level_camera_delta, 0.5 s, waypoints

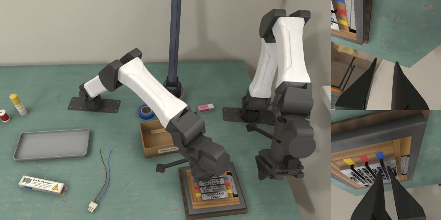R 123 752 373, 51 85 7, -12 -2 99, 14. L 290 705 354, -3 88 -47, 98 11 16, 30. Camera 795, 0 76 65, 100 -1 0

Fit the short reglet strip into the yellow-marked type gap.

R499500498499500501501 L500500500500500500500
